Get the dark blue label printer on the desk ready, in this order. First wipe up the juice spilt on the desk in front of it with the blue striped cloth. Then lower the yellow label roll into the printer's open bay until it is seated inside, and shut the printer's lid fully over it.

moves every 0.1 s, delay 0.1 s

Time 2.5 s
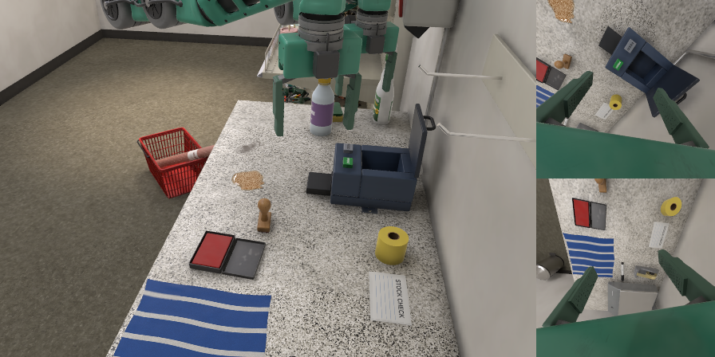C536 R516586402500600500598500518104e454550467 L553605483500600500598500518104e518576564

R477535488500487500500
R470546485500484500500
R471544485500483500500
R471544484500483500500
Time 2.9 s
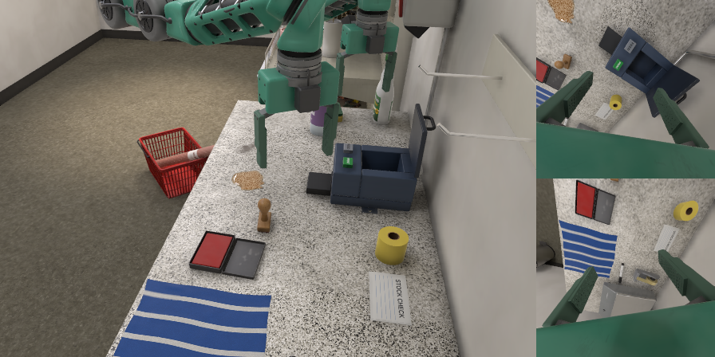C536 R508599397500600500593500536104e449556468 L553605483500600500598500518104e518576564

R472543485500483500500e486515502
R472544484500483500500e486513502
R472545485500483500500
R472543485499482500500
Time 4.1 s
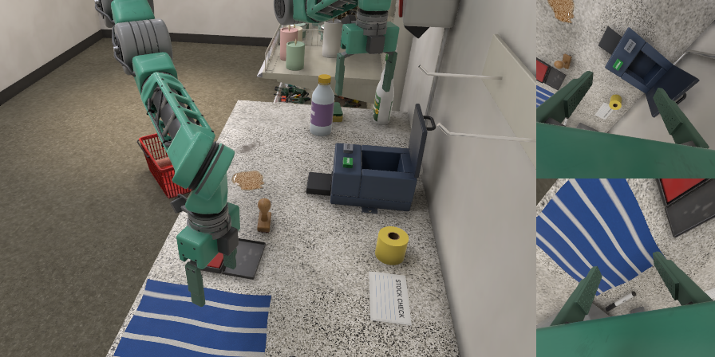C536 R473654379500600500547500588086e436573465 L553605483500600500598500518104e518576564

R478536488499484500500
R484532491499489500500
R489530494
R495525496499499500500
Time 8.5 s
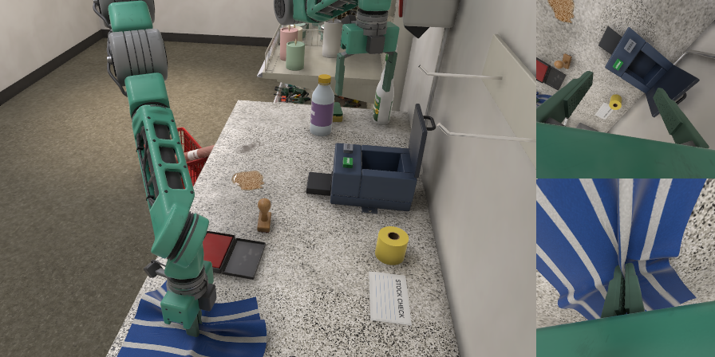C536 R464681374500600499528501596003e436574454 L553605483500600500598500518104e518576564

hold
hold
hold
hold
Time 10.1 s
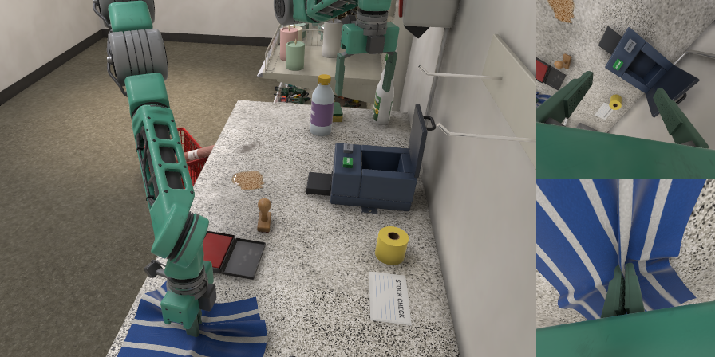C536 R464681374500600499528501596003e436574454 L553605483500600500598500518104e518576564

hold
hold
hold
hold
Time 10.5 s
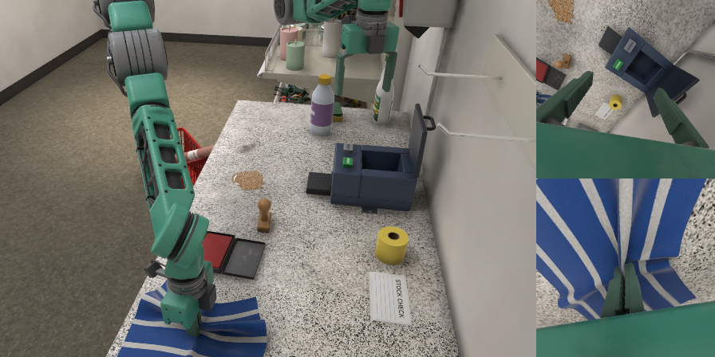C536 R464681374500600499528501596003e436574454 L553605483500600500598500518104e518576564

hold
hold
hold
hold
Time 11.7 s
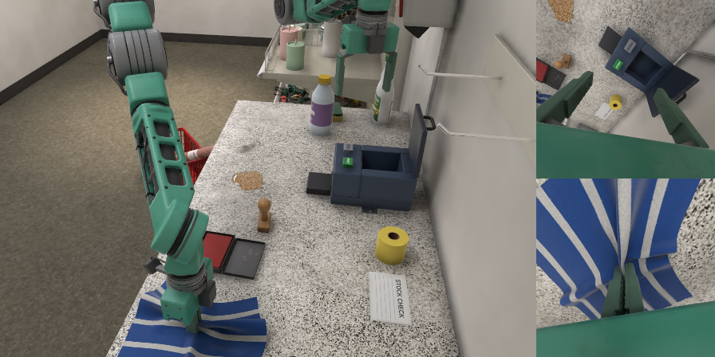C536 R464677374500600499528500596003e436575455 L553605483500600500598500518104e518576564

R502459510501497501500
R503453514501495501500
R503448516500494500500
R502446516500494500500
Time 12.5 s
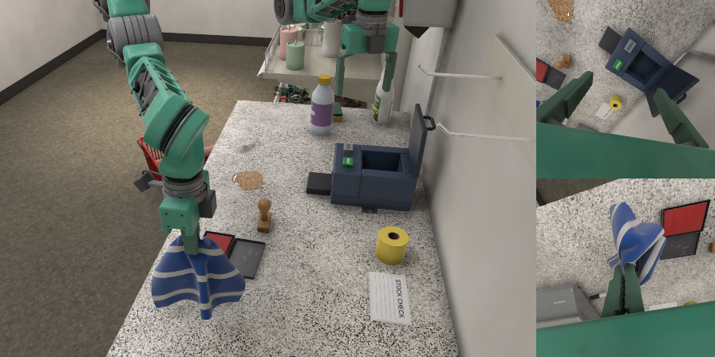C536 R466637386500600499515501599003e431572473 L553605483500600500598500518104e518576564

R505455532501493501500
R507466541501493500500
R508478548501493500500
R509488554501493500500e487508537
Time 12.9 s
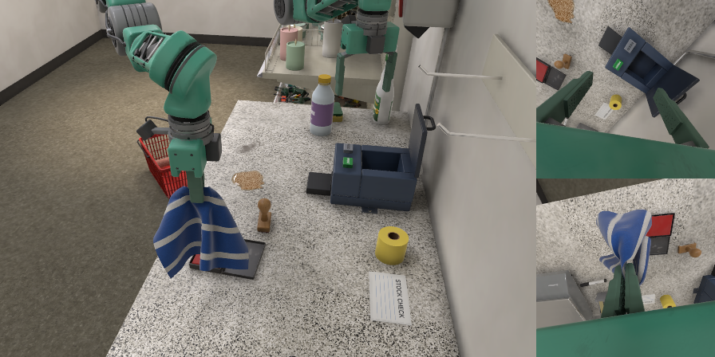C536 R468620400500600499506501600003e428569483 L553605483500600500598500518104e518576564

R510496556501494500500e485510537
R510500556501494501500e483507536
R510500557501494501500e480504534 Le500499500
R509501557501494500500e478508531 Le500499500
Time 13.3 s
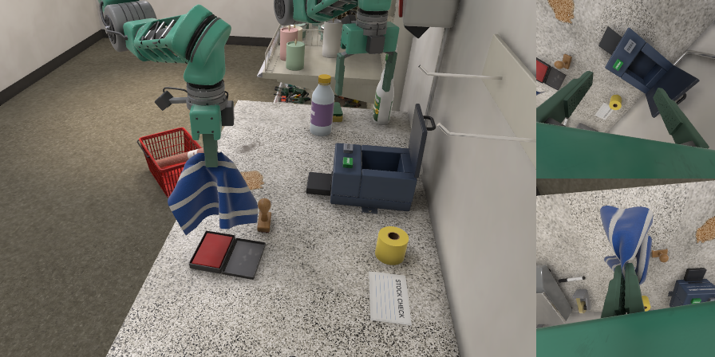C536 R472618422500600499496501600003e422572499 L553605483500600500598500518104e518576564

R509502557501494500500e477508528 Le500499500
R509507556501493500500e476511523 Le500499500
R509513553501492500500e476516518 Le500499500
R508527546501493500500
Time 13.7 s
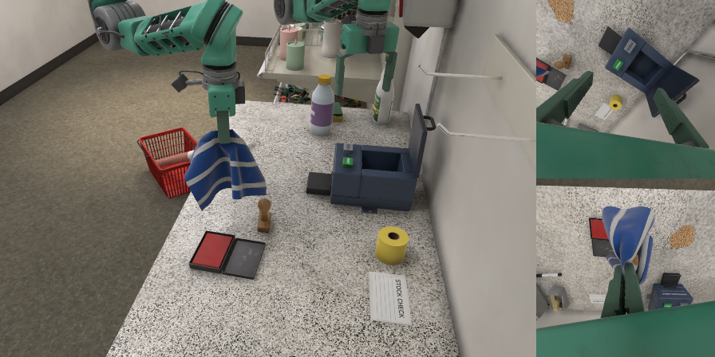C536 R476619445500600499487501599003e412575510 L553605483500600500598500518104e518576564

R507540536501494500500
R505550528501495500500e483518507 Le500499500
R503549520500495500500
R502533511
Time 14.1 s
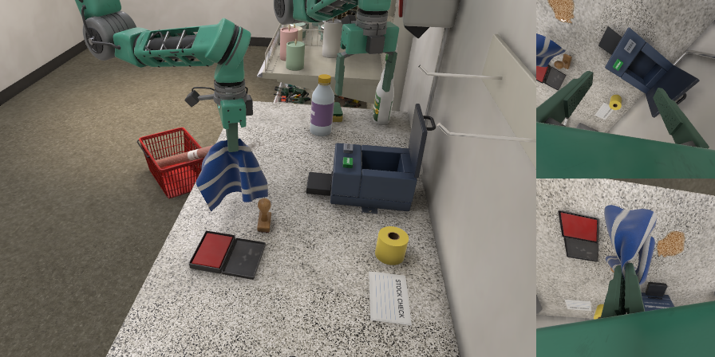C536 R479638460500600499478500598003e403584515 L553605483500600500598500518104e518575564

hold
hold
hold
R500500500501499500500
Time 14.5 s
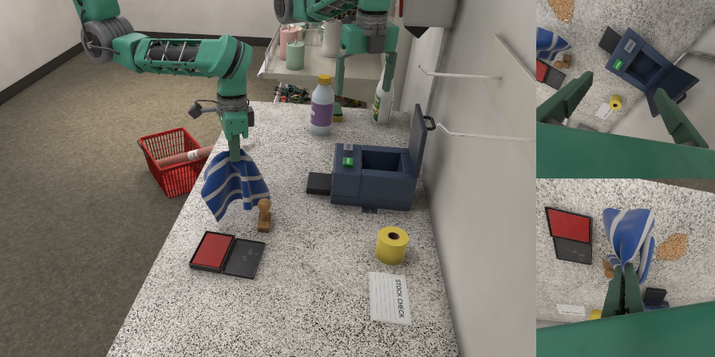C536 R479641461500600499477501597003e402584515 L553605483500600500598500518104e518575564

R500500500
hold
hold
R501521508
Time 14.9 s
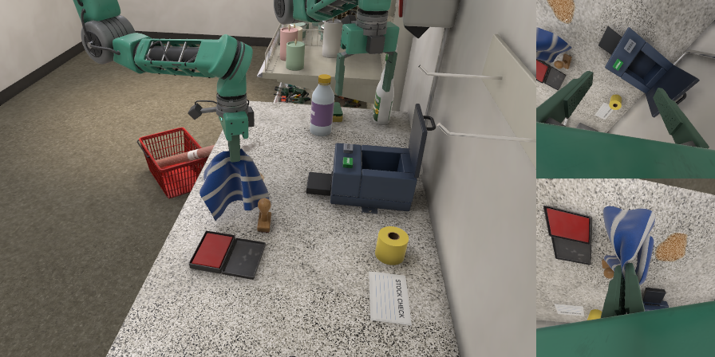C536 R479641461500600500476500597003e402584515 L553605483500600500598500518104e518575564

R503542517
R503554523
R504553522
R504552521
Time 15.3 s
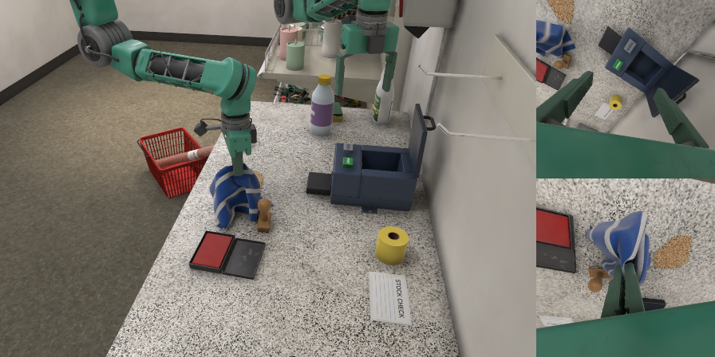C536 R480658468499600500476500597003e400587515 L553605483500600500598500518104e518575564

R503550522
R504541524
R504533527
R505520529
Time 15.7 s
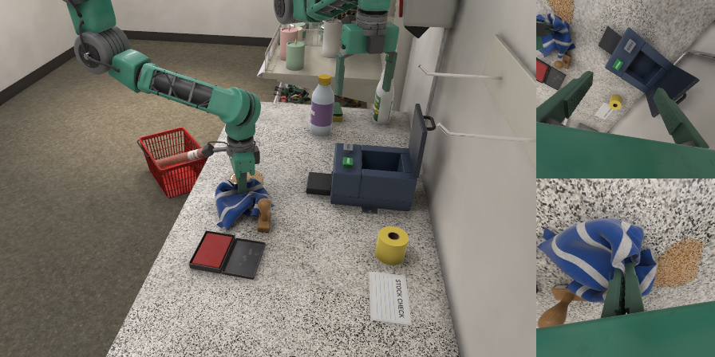C536 R482676477499600500476500597003e398590513 L553605483500600500598500518104e518575564

R505512531
R505504530
R503504530
R503504530
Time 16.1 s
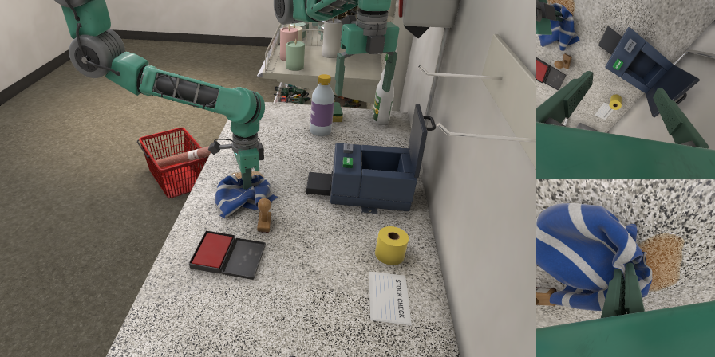C536 R485680489500600499476501597003e396590509 L553605483500600500598500518104e518575564

R503503531
R503504531
R503504531
R502503530
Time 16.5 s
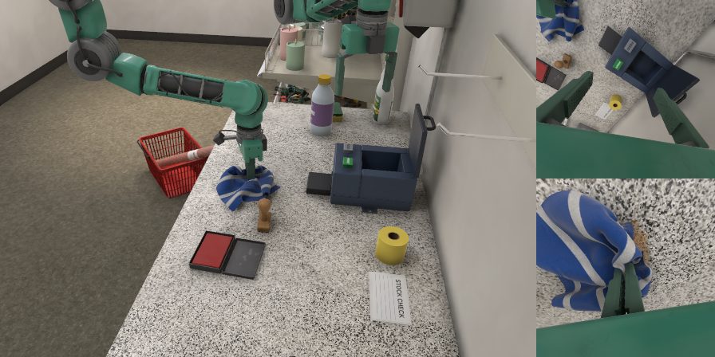C536 R487680500500600499476501597003e395591505 L553605483500600500598500518104e518575564

R503503531
R503504530
R504503531
R503501531
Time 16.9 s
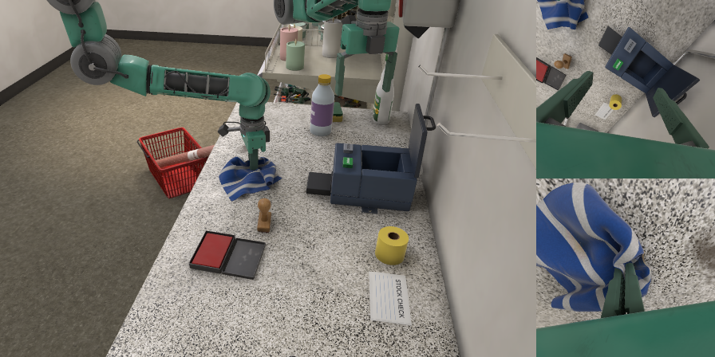C536 R489680512500600499477501597003e398592501 L553605483500600500598500518104e518575564

R504496531
R503478525
R504457519
R503445513
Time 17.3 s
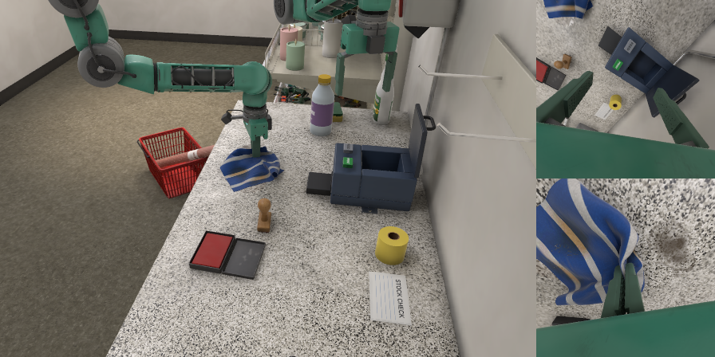C536 R490674523500600500476500597003e401592499 L553605483500600500598500518104e518575564

R501444509
R501444506
R501447504e503490500
R501465503e503492500 Le501503499
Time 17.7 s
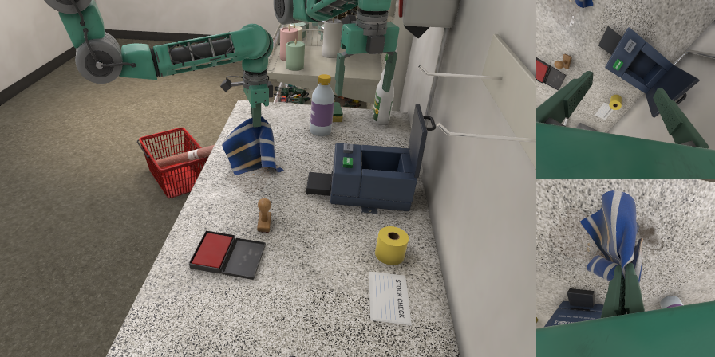C536 R491651527500600500477500597003e400589498 L553605483500600500598500518104e518575564

R500487501
hold
hold
hold
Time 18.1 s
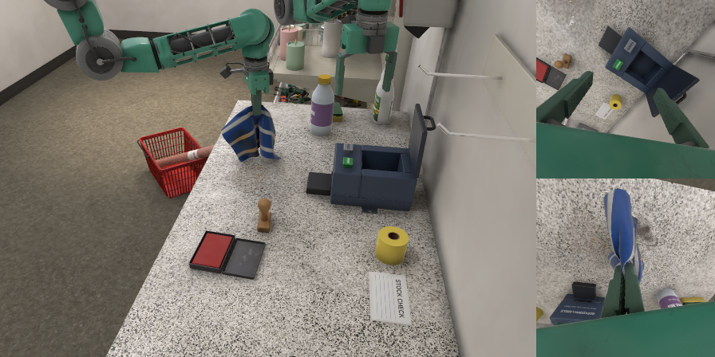C536 R491645527500600500476500597003e401587498 L553605483500600500598500518104e518576564

hold
hold
hold
hold
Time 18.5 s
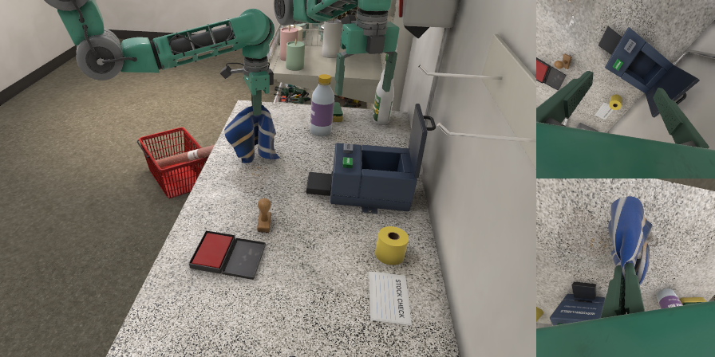C536 R491645527500600500476500597003e401587498 L553605483500600500598500518104e518576564

hold
hold
hold
hold
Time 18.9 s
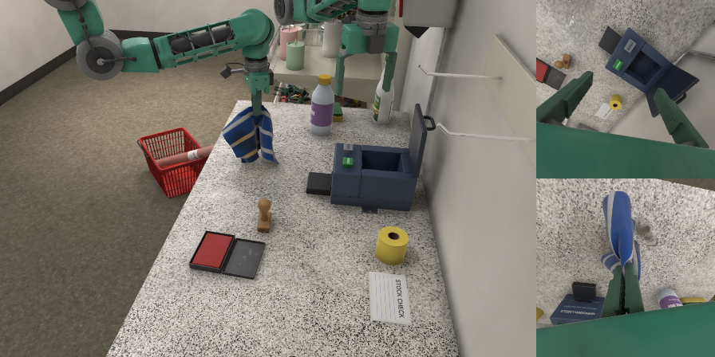C536 R491645527500600500476500597003e401587498 L553605483500600500598500518104e518576564

hold
hold
hold
hold
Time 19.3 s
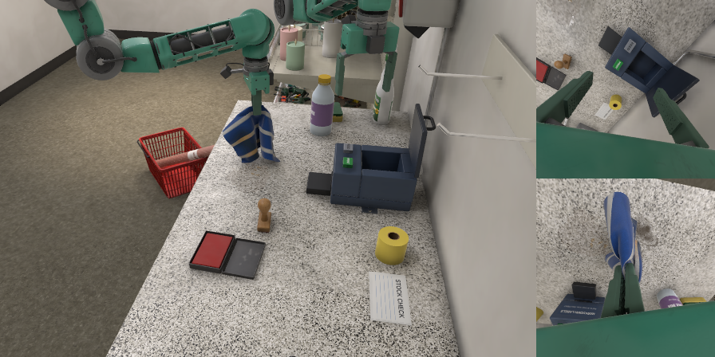C536 R491645527500600500476500597003e401587498 L553605483500600500598500518104e518576564

hold
hold
hold
hold
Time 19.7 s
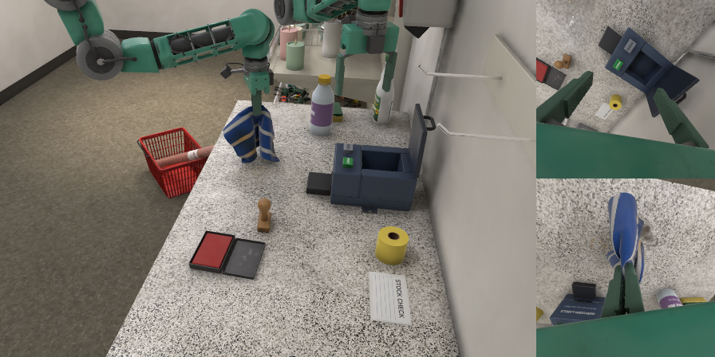C536 R491645527500600500476500597003e401587498 L553605483500600500598500518104e518576564

hold
hold
hold
hold
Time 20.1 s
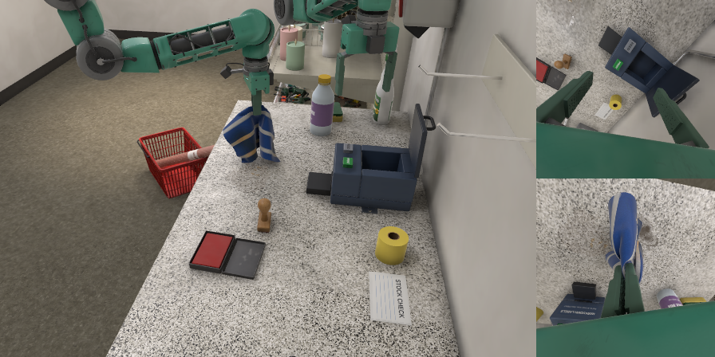C536 R491645527500600500476500597003e401587498 L553605483500600500598500518104e518576564

hold
hold
hold
hold
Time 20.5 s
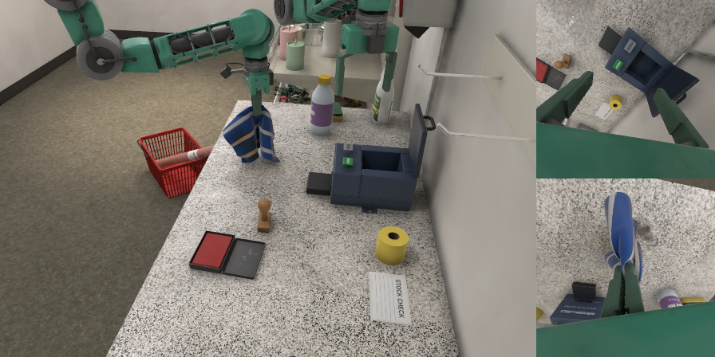C536 R491645527500600500476500597003e401587498 L553605483500600500598500518104e518576564

hold
hold
hold
hold
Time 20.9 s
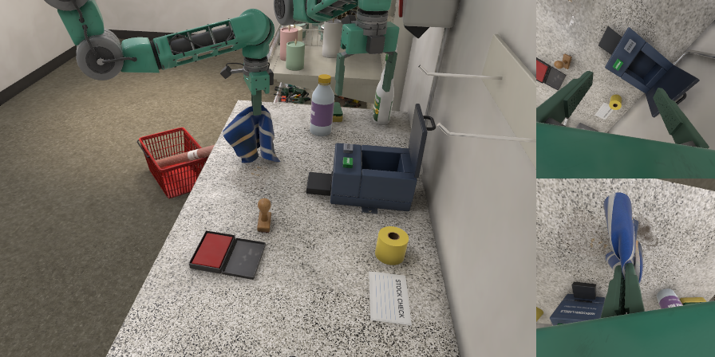C536 R491645527500600500476500597003e401587498 L553605483500600500598500518104e518576564

hold
hold
hold
hold
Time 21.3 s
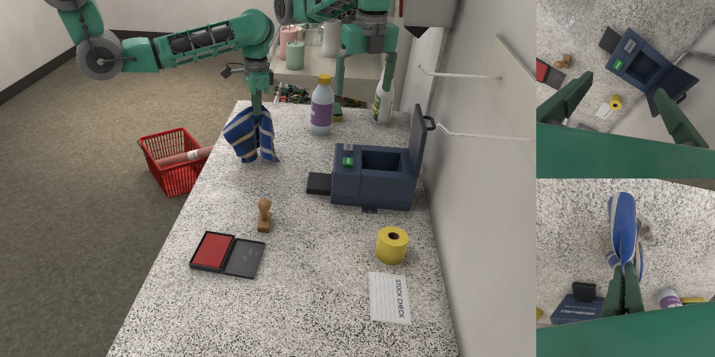C536 R491645527500600500476500597003e401587498 L553605483500600500598500518104e518576564

R502521497
R503543493
R503556491
R503554492
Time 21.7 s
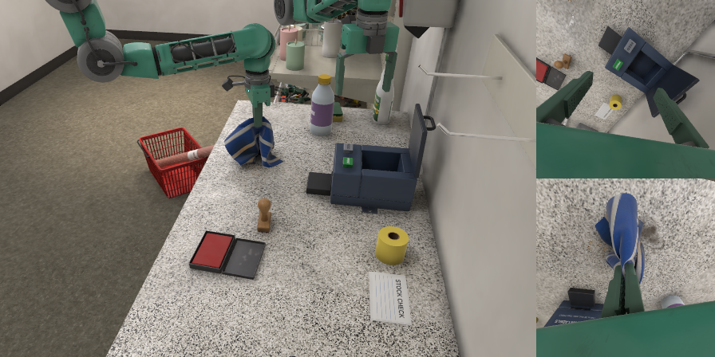C536 R492656525499600500476500597003e401589498 L553605483500600500598500518104e518576564

R502549490
R501543486
R498535478
R496524473
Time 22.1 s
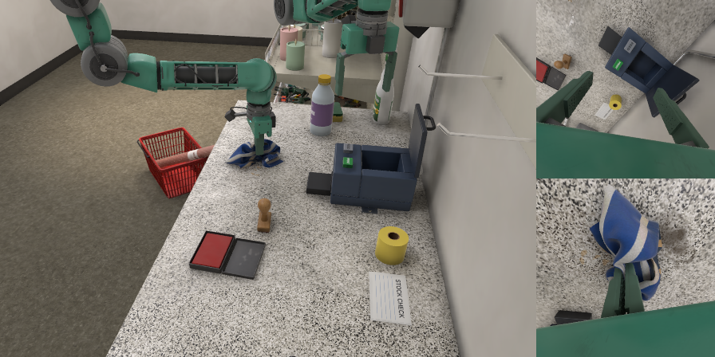C536 R492676521499600500476500597003e403592500 L553605483500600500598500518104e518576564

R495513471
R495505471
R493504471499500500500
R492504471
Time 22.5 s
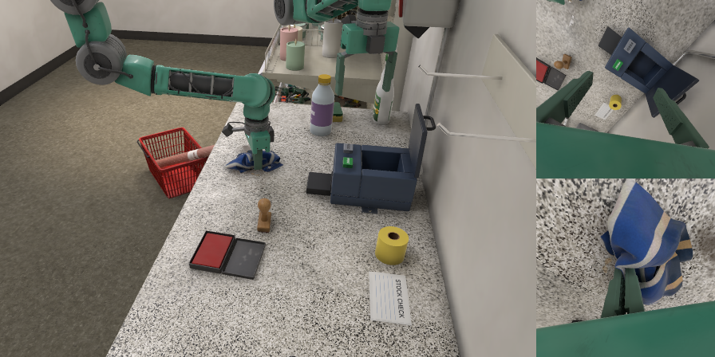C536 R491680509500600501477499597003e400592502 L553605483500600500598500518104e518576564

R492504471
R493504471
R493504471
R493504471
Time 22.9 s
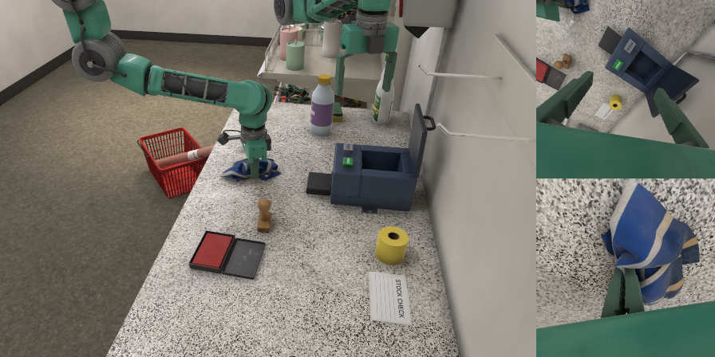C536 R489680498500600501477499597003e398591505 L553605483500600500598500518104e518576564

R492504471
R492504471
R493504471
R493503471
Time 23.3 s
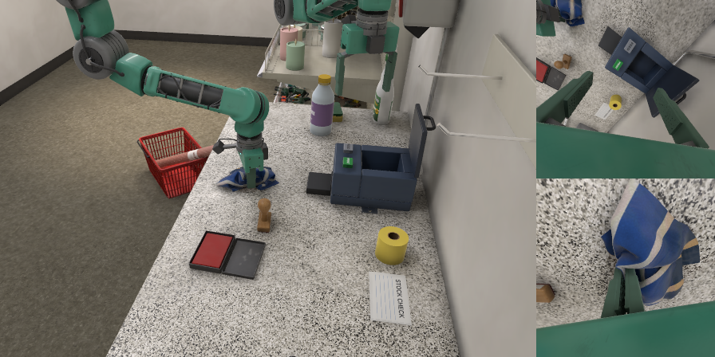C536 R487680487500600501477499597003e398591509 L553605483500600500598500518104e518576564

R492497471
R491488473
R492471480
R493455485
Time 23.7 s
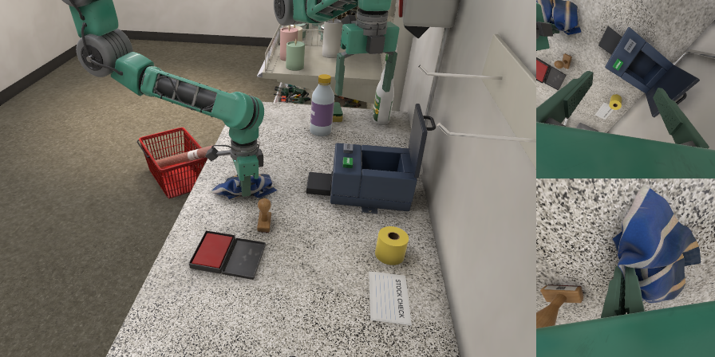C536 R484677476500600501477499597003e399591512 L553605483500600500598500518104e518576564

R491447487
R490447488
R490447486
R488451483
